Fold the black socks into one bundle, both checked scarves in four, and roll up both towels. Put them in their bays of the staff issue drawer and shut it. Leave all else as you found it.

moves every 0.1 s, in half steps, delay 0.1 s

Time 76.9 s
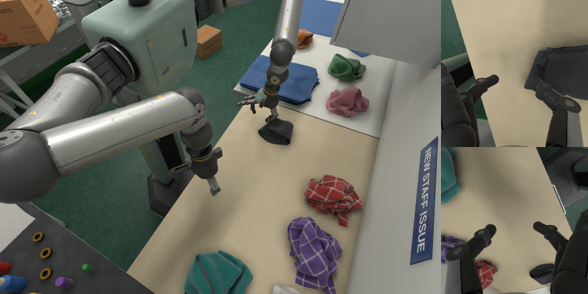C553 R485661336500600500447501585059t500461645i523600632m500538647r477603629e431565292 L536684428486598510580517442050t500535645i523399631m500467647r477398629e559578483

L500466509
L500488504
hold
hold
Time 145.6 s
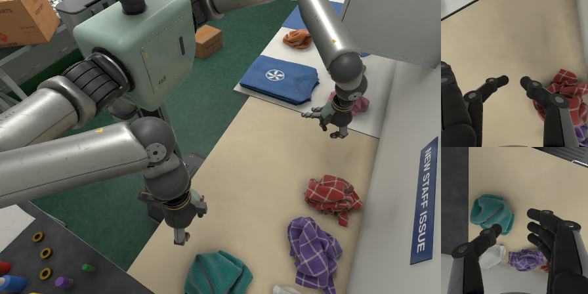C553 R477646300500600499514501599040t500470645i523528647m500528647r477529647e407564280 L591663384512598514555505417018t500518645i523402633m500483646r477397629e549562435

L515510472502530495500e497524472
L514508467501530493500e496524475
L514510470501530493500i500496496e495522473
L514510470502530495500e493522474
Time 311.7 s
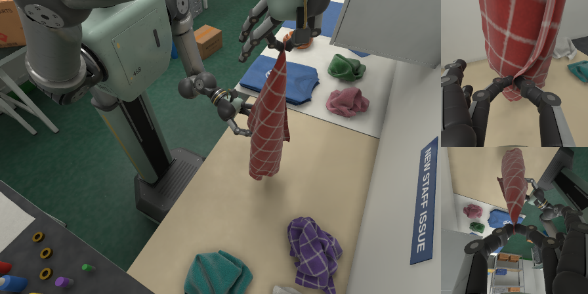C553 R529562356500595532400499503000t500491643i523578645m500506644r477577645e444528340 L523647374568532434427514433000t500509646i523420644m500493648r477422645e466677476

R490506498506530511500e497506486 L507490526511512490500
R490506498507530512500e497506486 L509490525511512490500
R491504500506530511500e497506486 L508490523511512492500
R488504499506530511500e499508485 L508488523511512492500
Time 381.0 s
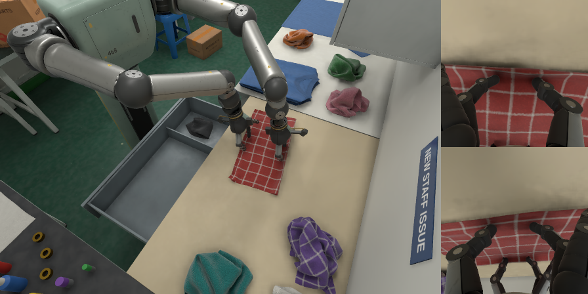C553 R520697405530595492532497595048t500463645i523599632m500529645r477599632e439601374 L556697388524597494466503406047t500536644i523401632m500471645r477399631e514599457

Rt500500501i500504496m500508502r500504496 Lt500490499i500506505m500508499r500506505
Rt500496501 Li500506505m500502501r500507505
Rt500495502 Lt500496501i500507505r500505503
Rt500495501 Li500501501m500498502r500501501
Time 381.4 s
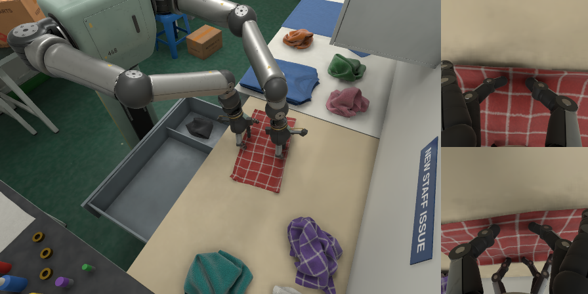C553 R520697405530595493532497595047t500467644i523600631m500532647r477601630e439601374 L556697389524597494466503406028t500526643i523407637m500481644r477408638e514599457

Rt500495501 Lt500498501i500498498m500498501r500500499
Rt500497501m500498500 Lt500499501i500495497m500497501r500499499
Rm500498500 Lt500503501i500494495m500494501r500495496
Lt500507501i500491493m500491501r500490492
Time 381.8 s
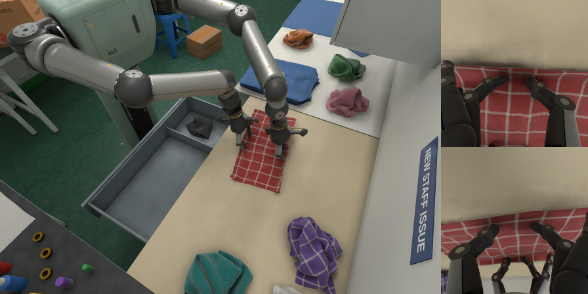C553 R521697405531595493532497595049t500466645i523602629m500533647r477602629e439601374 L556697389524597494466503406030t500526644i523406636m500478646r477409638e514599457

Lt500508501i500492493m500491501r500490492
Lt500508500r500493494
Lt500509500
Rt500498501 Lt500509501
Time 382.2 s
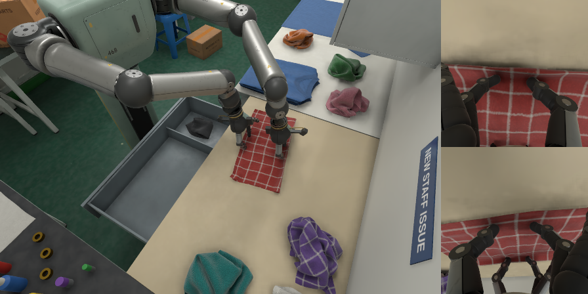C553 R521697405531595493532497595048t500466645i523602629m500532647r477602629e439601374 L556697389524597495467503406043t500529644i523400632m500469647r477399630e514599457

Lt500508501i500498498
Rt500500501m500499500 Lt500505502m500501500
Rt500504499i500499501m500493499r500500501 Lt500500501i500496497m500505499r500500501
Rt500508498i500496504m500487497r500498502 Lt500495500i500498498m500510498r500503503
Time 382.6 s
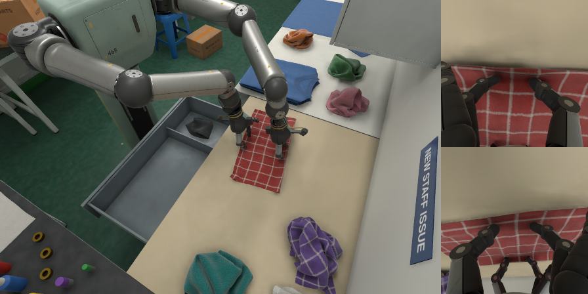C553 R520697405530595493532497595047t500467645i523602629m500532647r477602629e439601374 L556697389524597495467503406046t500532644i523402633m500469647r477398629e514599457

Rt500510498i500494505m500485497r500494505 Lt500492499i500502502m500513497r500506505
Rt500511498i500494505m500488497r500494505 Lt500489498i500506505m500515496r500506505
Rt500500501i500503497m500507502r500503498 Li500506505m500509498r500506505
Rt500499501m500508502 Lt500501501i500495495m500493503r500495496
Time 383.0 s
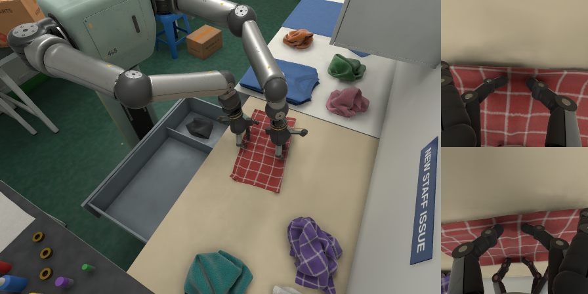C553 R520697404530595493532497595025t500475644i523597634m500517644r477598633e439601374 L556697388524597494466503406024t500525644i523404635m500483643r477403634e514599457

Rm500508503 Li500495496
Rt500498501 Lt500506502i500493493
Rt500498501 Li500494494
Lt500505502i500496496m500498500
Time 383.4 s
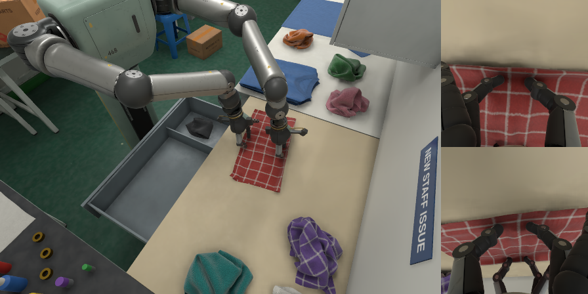C553 R520697405531595493532497595035t500473644i523602629m500526647r477603629e439601374 L556697389524597495467503406032t500525644i523401632m500475647r477398630e514599457

Rt500498501 Lt500506502i500498498
R499498498500500500500 L497498500500500500500
Lt500506502
Rt500499501 L497500500i500498498
Lt500504501i500495496
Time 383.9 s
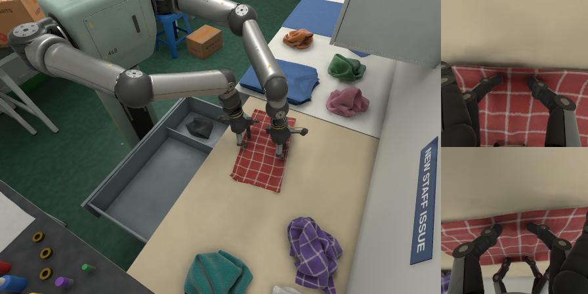C553 R521697405530595492532497595037t500472645i523603629m500526647r477603629e439601375 L556696389524597494467503406036t500528645i523402633m500474647r477397629e514599457

hold
R497502503t500497500m500502499 L497504503t500506500m500498500
R497506505 L497506505502500499500
R497508508t500496500m500502500 L498508507t500506500i500498498m500497500
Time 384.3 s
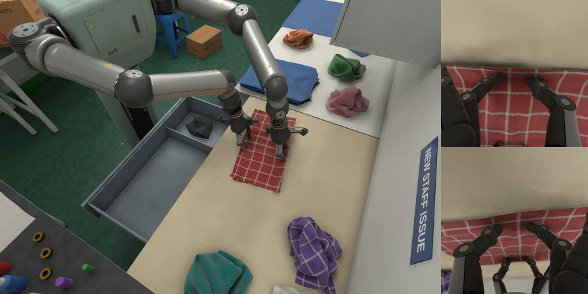C553 R521697405531595492532497595038t500471645i523603629m500527647r477603629e439601374 L556696389524597494467503406039t500529645i523399631m500473647r477397629e514599457

R497508508t500495500m500503500 L498508507t500507500m500497500
R497506508503500500500t500496500m500503500 L497508508503502500500t500507501m500497500
R498506507t500494500m500505500 L497508508t500509501i500498498m500496500
R498506507t500496500 L497508508503500500500
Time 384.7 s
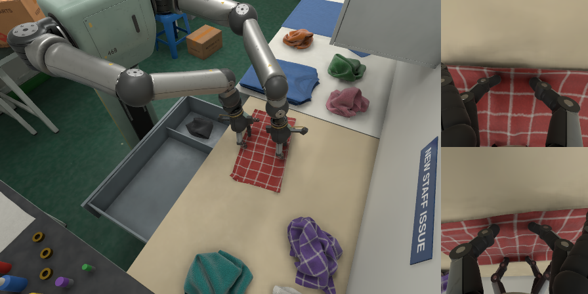C553 R521697407531595492532497595046t500466645i523603629m500530646r477603629e440601376 L557697390524597494466503406046t500534645i523399631m500470647r477397629e515599458

R497506505t500494500m500505500 L497508508t500510500i500497497m500495500
R497506505 L498508507t500508500m500497500
R497506505t500493500m500505500 L497508505t500510500m500495500
R497506505501500502500t500494500 L495506504501502502500
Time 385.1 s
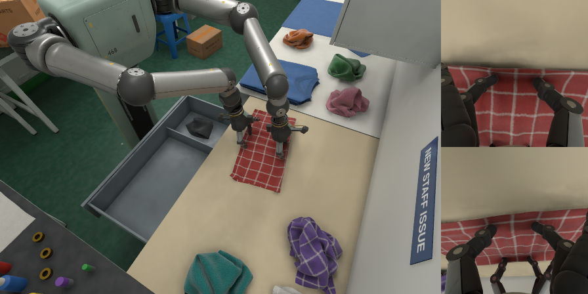C553 R521697408531595492532497595055t500461645i523603629m500535646r477603629e440602377 L557697392524597494466503406056t500539645i523399631m500466647r477397629e515599460

R495504504498502501500 L495506504498502501500
R496504501497502503500 L494506502497502500500
hold
Rt500501501m500503501 L494504500m500499500
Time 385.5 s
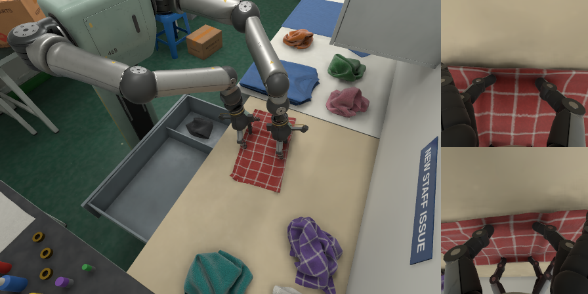C553 R522697408530595490532499595061t500457645i523603629m500536646r477603629e441602379 L557697392524597491465500406063t500544645i523399631m500462647r477397629e517598462

Rt500503500 Lt500498500i500498498m500505499
Ri500499501m500496500 L496504501501500502500t500493500i500501500m500511499r500502502
Rt500506499i500496504m500490499r500497502 Lt500488499i500504503m500517497r500506505
Rt500507500i500494505m500488499r500494505 Lt500488499i500506505r500507506
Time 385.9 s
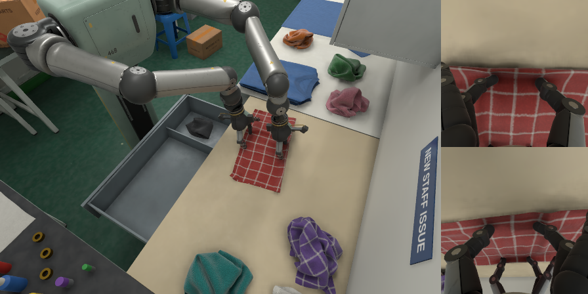C553 R521697408530595491533499595061t500458645i523602629m500537646r477603629e441602379 L557697391523597491465500406056t500542645i523402633m500469646r477398630e517599462

Rt500506500i500494505m500491500r500494505 Li500505504m500507499r500507506
Ri500494505r500494505 Lt500493500i500503502r500506505
Rt500505500i500494505m500498500r500494505 Li500501500m500499501
Ri500496503m500499500 Li500498498m500499501r500501501
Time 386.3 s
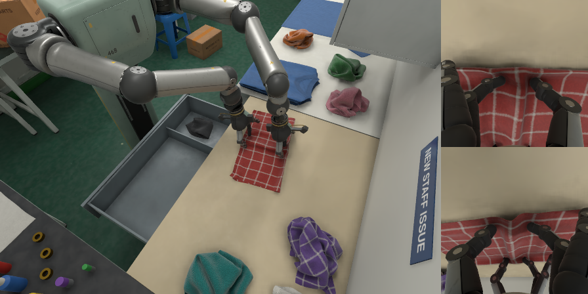C553 R521697408530595490532500595048t500462645i523596635m500527646r477596635e441602379 L557697391523597491465500406038t500534644i523409639m500478644r477406637e517599462

Ri500501499r500499500 Li500498499m500499501r500498498
Rt500503500i500504497m500500501r500504497 Li500500499m500498501r500496497
Ri500507495m500501501r500505496 Li500499499r500496497
Rt500506499m500495499r500506495 Li500498498
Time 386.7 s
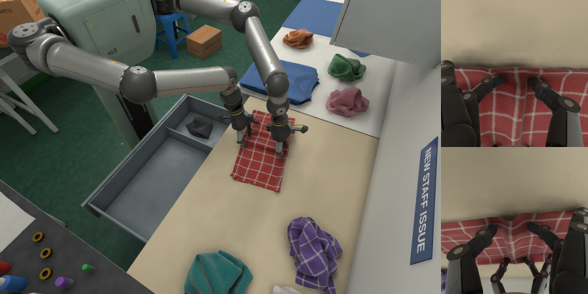C553 R521697408529595490533500595047t500463645i523594637m500527646r477593637e441602379 L557697391523597491465500406039t500533644i523408638m500476646r477407637e517599462

Rt500509499i500501499m500490498r500501499 L498504504t500500501i500489492m500497501r500493494
Rt500514497i500498501m500483495r500498501 Lt500497501r500493494
Rt500516497i500496503m500482495r500497502 Lt500496501
Ri500497502m500489497r500498502 Lt500499500m500502500
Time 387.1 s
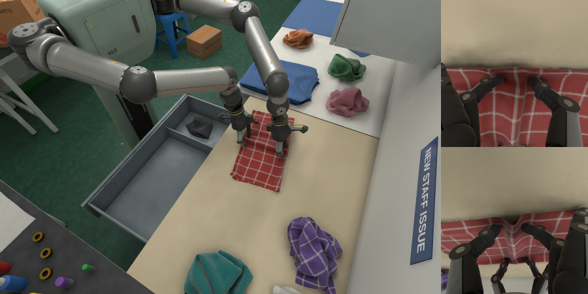C553 R521698408529595490533500595027t500471644i523593638m500515643r477592638e441602379 L557697391523597491465500406041t500533645i523398630m500474647r477400632e517599462

Rt500507500i500498501m500498501r500499500 Lt500494499i500501501m500510498r500500499
Rm500503503 Lt500490497i500505504m500516495r500505504
Rt500500501i500501500m500504503 Lt500489498i500508506m500515496r500506505
Rt500499501i500503498m500503502r500498501 Lt500492498i500507506m500507498r500506505
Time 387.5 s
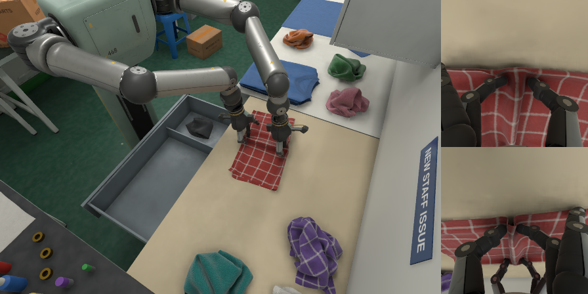C553 R521698408529595491532499595014t500479643i523589640m500511643r477589640e441602379 L557697391523597491465500406026t500528644i523401632m500485644r477401632e517599462

Ri500504497m500503502r500498501 Lt500496500i500506504m500500501r500506505
Rt500498502i500505496m500504502r500501500 Li500503502m500497502r500503502
Rt500495502i500507494m500508502r500507495 Lt500500501i500497498m500493502r500498498
Rt500493502i500509493m500512502r500512491 Lt500502502i500491493m500489503r500492494
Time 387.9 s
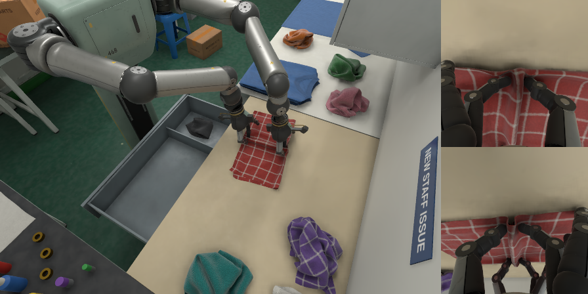C553 R521697408529595490532499595016t500479643i523593637m500514645r477589640e441602379 L557697392523597491465500406020t500524643i523408637m500487644r477406637e516599462

Rt500492501i500508493m500512501r500511492 Li500491492m500489502r500491493
Rt500492501m500512501r500509493 L497504503t500502501
Rt500492501m500511501 Lt500502501
Rm500509501 Lt500503501i500498498
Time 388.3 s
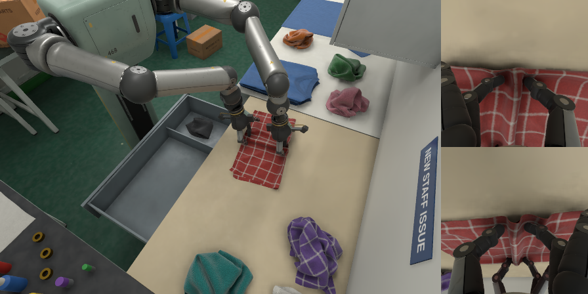C553 R521697409530595490532499595032t500474644i523599632m500524646r477602630e441602379 L557697392523597491465500406031t500525644i523402633m500476646r477397629e516599462

Rm500506501 Lt500502501i500496496
Rt500499501m500501501 Lt500500501m500503499
Rt500506499i500503498m500489498r500498501 Lt500496499i500497497m500509498r500502502
Rt500514496i500500499m500478493r500495504 Lt500492498i500501500m500514496r500506505
Rt500520494i500497503m500471489r500494505 Lt500491497i500503503m500513496r500508506
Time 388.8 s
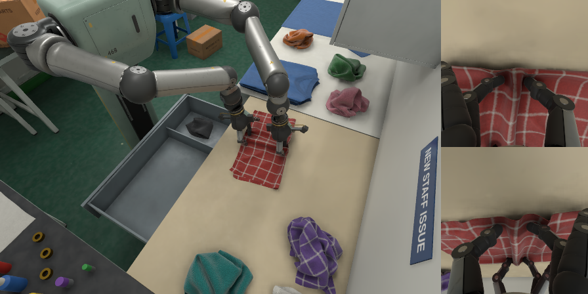C553 R521697408530595490532499595036t500472644i523598633m500526646r477602630e441602379 L557697392523597491465500406028t500524644i523403634m500478646r477397629e516599462

R497502500t500521493i500494505m500475489r500494505 Lt500488497i500504503m500514495r500507506
Rt500513497i500494505m500489497r500494505 Lt500491498i500503502m500507498r500506505
Rt500507499i500495504m500497501r500495504 Lt500495500i500504502m500503500r500507505
Rt500502501i500501499m500501503r500499500 Li500505503m500499502r500506504
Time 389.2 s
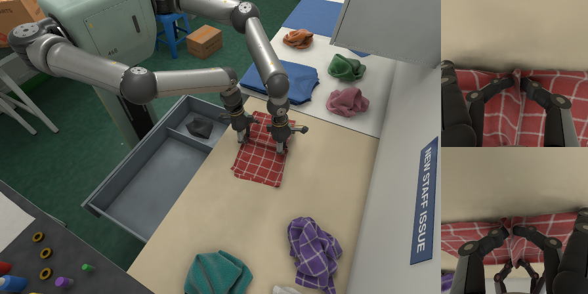C553 R521698408529595490532500595000t500486641i523594636m500504639r477595635e441602379 L557697391523597492465500406004t500515642i523408638m500493641r477405636e516599462

Rt500497502i500505496m500508505r500506495 L496500501t500500502i500505503m500497503r500503502
Rt500494503i500509493m500513506r500509493 Li500505503m500497503r500502501
Rt500493503i500509492m500513505r500509493 Lt500501502i500502501m500496502r500501500
Rt500494503i500507494m500506502 Li500499499r500499499
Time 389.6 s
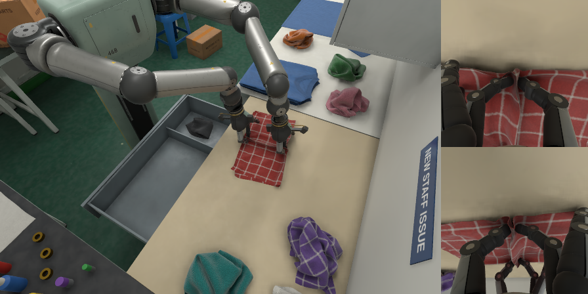C553 R521698408529595490532500595007t500486642i523595636m500511644r477598633e441602379 L557697392523597492465500406005t500513643i523414641m500491644r477411640e516599462

Rt500495503m500504502 Lt500502501i500494496m500497501r500494496
Rt500498502m500501501 Lt500502502i500483488m500497502r500485489
R497504497t500501500m500497499 Lt500500501i500486490m500502500r500488491
Rt500508497i500500499m500486495r500497502 Lt500497499i500495496m500508497r500497497
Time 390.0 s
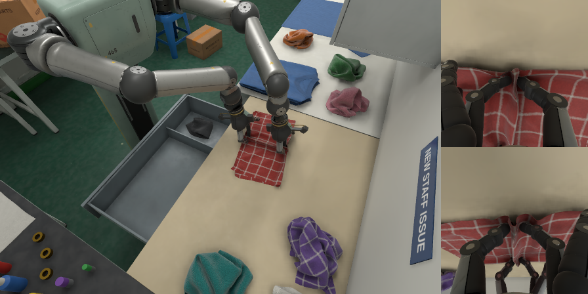C553 R521697408529595490532499595014t500484644i523600632m500515646r477603629e441602379 L557697392523597492465500406008t500513643i523408637m500487646r477406636e516599462

R497504497t500513495i500496503m500479491r500494505 Lt500495498i500504503m500511495r500504503
Rt500514494i500494505m500479490r500494505 Lt500494498i500506505m500511496r500506505
Rt500514494i500495504m500482491r500494505 Lt500492498i500506505m500510496r500506505
Rt500516493i500497502m500478488r500494505 L497502503t500489496i500507505m500515493r500507505
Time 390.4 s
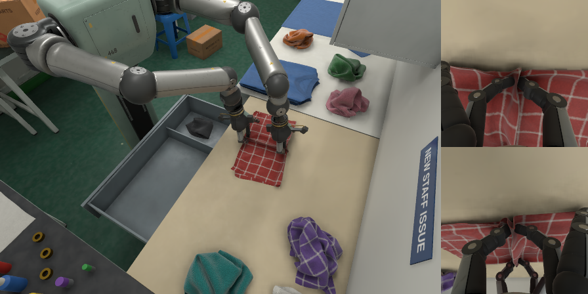C553 R521698408529595490533500595000t500488643i523594636m500507643r477598633e441602379 L557697391523597492465500406001t500512643i523404635m500493643r477403634e516599462

Rt500518492i500497502m500475486r500493505 Lt500484493i500505503m500521488
Rt500519491m500474485r500493505 Lt500482491i500503502m500525485r500504503
R497502500i500497502m500474484 Lt500481490i500505503m500527484r500505503
Rt500520490i500497502m500473484r500496503 Lt500481490i500506503m500528483
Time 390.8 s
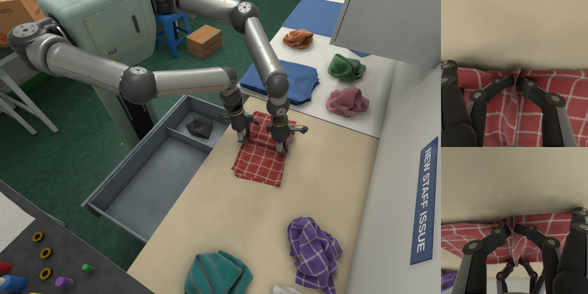C553 R521698408529595490533500595000t500489643i523590639m500507644r477590639e441602379 L557697391523597492465500406000t500511643i523411639m500494644r477410639e516599462

Ri500497502r500498501 Li500504503r500502501
Rr500499500 Lt500480490i500504502r500502501
Rr500501499 Lr500503501
Rm500473483 Li500500499
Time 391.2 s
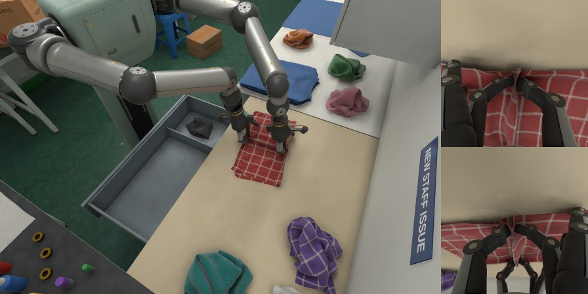C553 R521698408529595490533500595000t500489643i523589640m500507644r477585643e441602378 L557697391523597492465500406000t500511643i523415642m500494644r477414642e516599462

Li500501500r500503502
Li500503501r500505502
Li500505502
Lr500503501
Lr500505502
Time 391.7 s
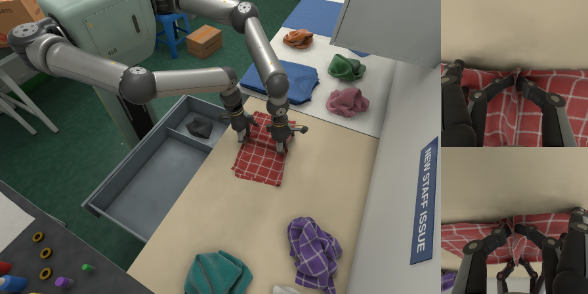C553 R521697408529595490532499595000t500489643i523589640m500507644r477584643e441602378 L557697391523597492465501406000t500510643i523421644m500494644r477418643e516599461

hold
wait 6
R497492500 L496494501
R497482500 L496484501
R497476500t500517492m500475486 L497476500t500482491i500501501m500525485
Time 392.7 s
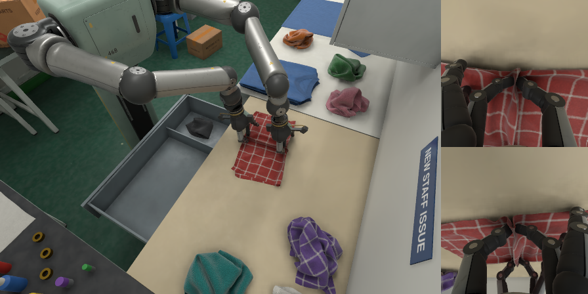C553 R521697408529595490532500595000t500489643i523588641m500507644r477584643e441601378 L557696392523597493465501406000t500510643i523422645m500493644r477421644e516598461

R496474501t500512495i500499501m500483492r500504498 L497472500t500488495i500503501m500517492r500503501
R497474500t500508497m500490495 L497472500t500492497m500511495
R499474498i500500499m500489495 L496474501i500501500r500501501
R497476500i500501499 L497476503m500512495
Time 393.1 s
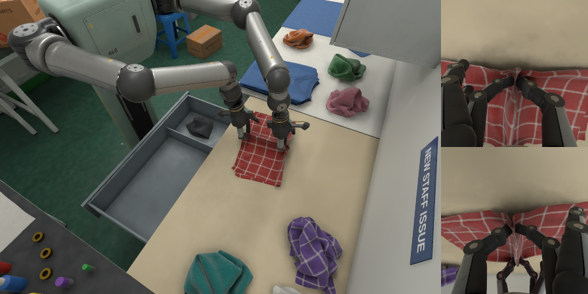C553 R521692408529595490533500595000t500489644i523587642m500507644r477587641e441599377 L557691391523597492465501406000t500510644i523424646m500493644r477424645e517595463

R497476500 L498476501r500499500
R497476500 L497474500i500499500
R497474500 L496474498
R497474500 L497476500i500499500
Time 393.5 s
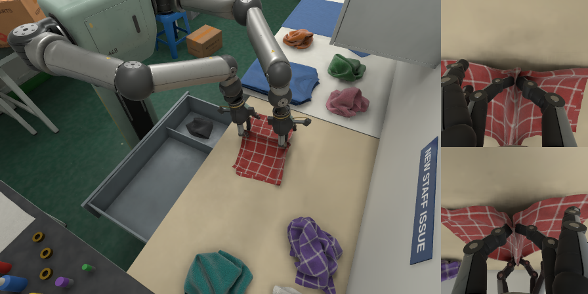C553 R521687408529595490532500595000t500489644i523584643m500507644r477588641e440596376 L557686392523597492465501406000t500511644i523423645m500493645r477423645e518593464

R497476500 L497476500
R497486500
L496494501
R497498500
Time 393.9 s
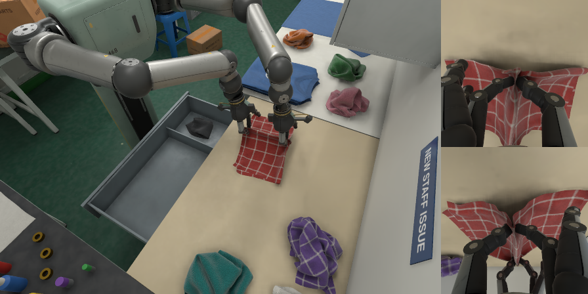C553 R521683408529595490533500595000t500489644i523584643m500507644r477588641e440594376 L557683391523597492465501406000t500511644i523422645m500493645r477423645e518590464

hold
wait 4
R497482500 L498482501
R497468500 L498468501
R496462501 L497460500
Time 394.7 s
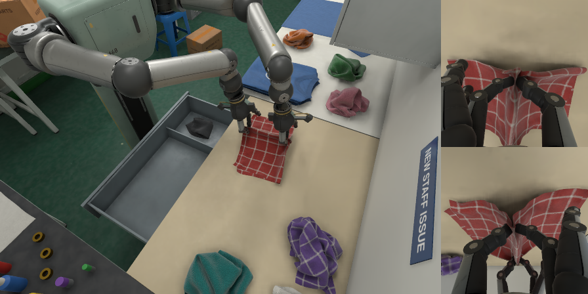C553 R521681407529595490533500595000t500489644i523584643m500507644r477588641e440593376 L557681391523597492465501406000t500511644i523422645m500493645r477423645e518590464

R496464501 L494462500
R499462498 L496462501
R497464500e498474501 L497464500
R497464500 L497464500e495474494
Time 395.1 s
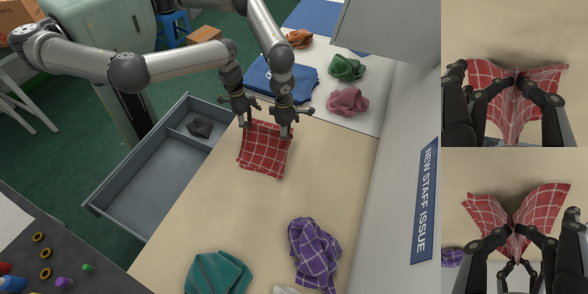C553 R521673408529595490533500595000t500489644i523584643m500507644r477588641e440589375 L557673391523597492465501406000t500511644i523422645m500493645r477423645e518586465

R497464500 L496464501e493468492
R497462500 L497462500e492466491
R496464501 L496464501e492472491
R497464500 L497464500e492476491
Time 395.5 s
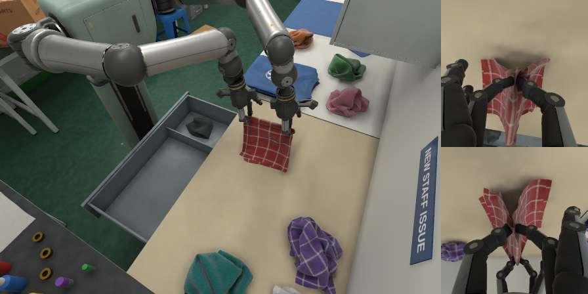C553 R521666408529595490533500595000t500489644i523584643m500507644r477588641e440583375 L557665391523597492465501406000t500511644i523422645m500494645r477423645e517579465

R497466500502500499500 L497466500e492480491
R496466501e496468501 L494466500e491476492
R492464499e495462504 L492464499e491472492
R489462499e494464502 L487462501e492476494
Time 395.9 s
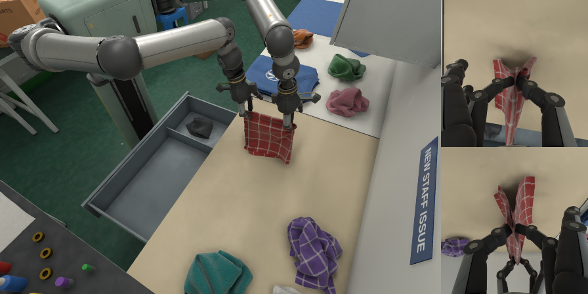C553 R521659408529595491533499595000t500489644i523584643m500507644r477588641e439578375 L556658391523597492465501406000t500511644i523422645m500494645r477423645e516573465

R484464500e492464499 L484464500e493480495
R483466499e489458499 L482468500e490478495
R480466499e487458498 L480466499e489472494
R477466498e485466492 L476466497e489474494
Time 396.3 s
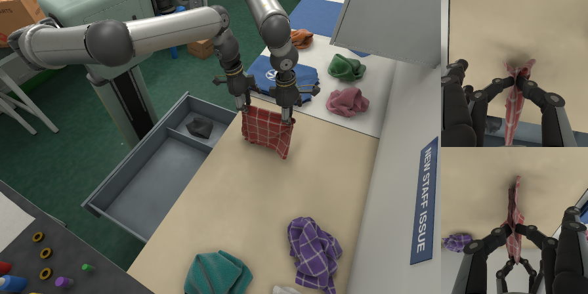C553 R518651407529595491533499595000t500489644i523584643m500507644r477588641e437568375 L554651391523597492465501406000t500511644i523422645m500494645r477423645e515567466

R475464498e483466493 L475466498
R475466498e482464494 L475468498
R476470497e483470493 L476468497
R483482499 L483478499e491484492
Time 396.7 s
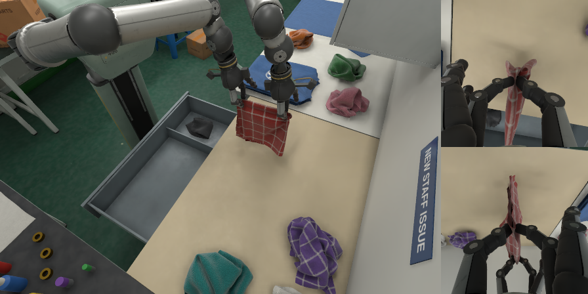C553 R513644407529595491533499594000t500489644i523584643m500507644r477588641e433560373 L549644391523597492465501406000t500511644i523422645m500494645r477423645e513561466

hold
L497498500
hold
hold
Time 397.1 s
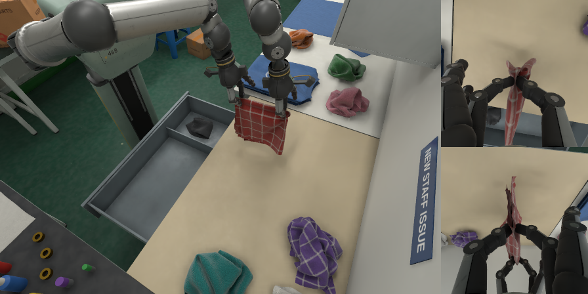C553 R512643407529595491533499594000t500489644i523584643m500507644r477588641e431558372 L548643391523597492465501406000t500511644i523422645m500494645r477423645e512559466

hold
hold
hold
hold
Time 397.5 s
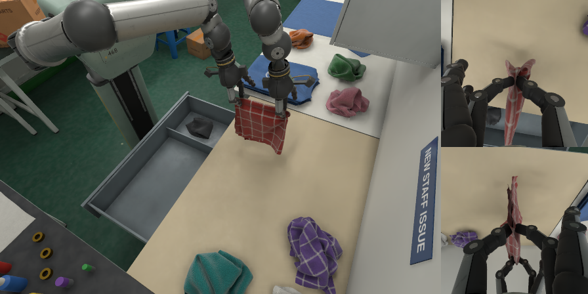C553 R512643407529595491533499594000t500489644i523584643m500507644r477588641e431558372 L548643391523597492465501406000t500511644i523422645m500494645r477423645e512559466

hold
hold
hold
hold
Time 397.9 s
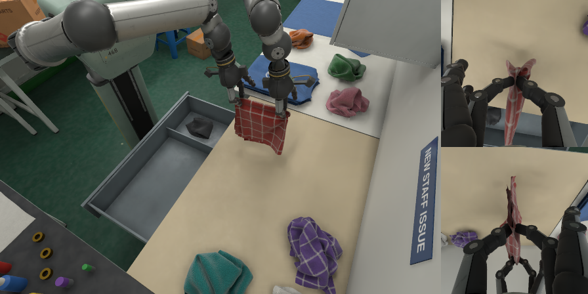C553 R512643407529595491533499594000t500489644i523584643m500507644r477588641e431558372 L548643391523597492465501406000t500511644i523422645m500494645r477423645e512559466

hold
hold
hold
hold
hold
